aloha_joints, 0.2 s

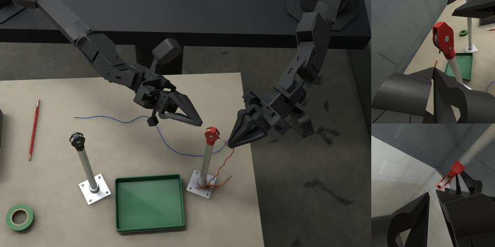R joints 44 49 45 -39 -14 -15, 591 82 314, 60 79 12, -41 44 -80, 12. L joints 22 24 76 49 30 78, 617 161 263, 59 -65 -47, -75 -24 -61, 2. Camera 1031 22 1178, -45 4 -89, 1 100 4
[0.383, 0.413, 1.330, 0.863, 0.532, 1.361, 0.02, 0.764, 0.864, 0.778, -0.679, -0.251, -0.260, 0.18]

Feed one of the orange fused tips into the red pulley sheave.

[0.384, 0.414, 1.329, 0.863, 0.532, 1.361, 0.02, 0.764, 0.864, 0.778, -0.679, -0.251, -0.260, 0.18]
